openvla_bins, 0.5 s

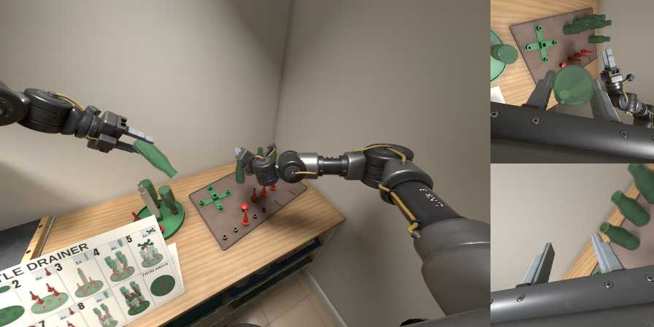R -11 -39 712, -37 -30 88, 75 46 47, 56. L -315 -57 526, 59 27 76, 75 -53 -39, 49. Base. Head -9 40. Camera 712, 0 -76 -65

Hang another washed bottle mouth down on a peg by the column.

117 134 177 115 183 78 129 59 159 127 166 107 185 91 128 128 128 128 128
